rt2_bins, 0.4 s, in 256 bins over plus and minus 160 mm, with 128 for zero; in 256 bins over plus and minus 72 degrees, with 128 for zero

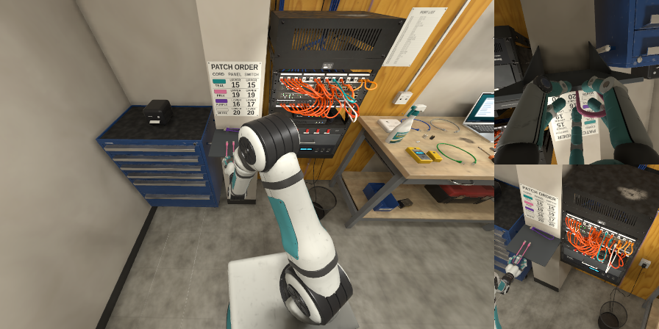R 665 151 985, 98 -3 -20, 19 49 85, 39, tips 0 -27 146, 26 -9 147, 16 23 147, -16 22 147, -26 -9 147. Base. Camera 22 176 1622, 68 -10 -73, -15 -99 0

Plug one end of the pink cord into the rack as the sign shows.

0 138 127 127 128 128 128 192 128 128 128 128 128 128 128 128 128 128 128 128 128 128 128 128 128 128
